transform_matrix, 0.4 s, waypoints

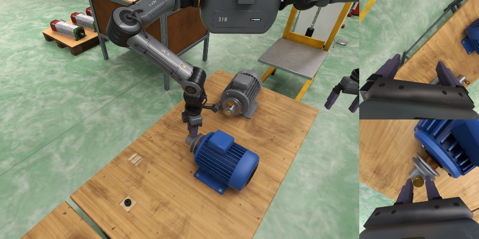R 377 -189 152, 0 0 -100, 96 28 0, 34. L 352 405 284, 13 -13 -98, -3 -99 13, 94. Base. Camera 1057 -233 924, -70 -1 -72, -2 100 0
right matrix: -0.278 0.961 0.002 0.377 0.961 0.278 0.002 -0.189 0.001 0.002 -1.000 0.152; gripper: 0.034
left matrix: 0.991 -0.026 0.132 0.352 -0.008 -0.991 -0.134 0.405 0.135 0.131 -0.982 0.284; gripper: 0.094
base: 0.000 0.000 0.000

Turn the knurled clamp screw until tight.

right matrix: -0.617 0.787 0.001 0.377 0.787 0.617 0.001 -0.189 0.000 0.002 -1.000 0.152
left matrix: 0.991 -0.026 0.132 0.351 -0.008 -0.991 -0.133 0.405 0.134 0.131 -0.982 0.283
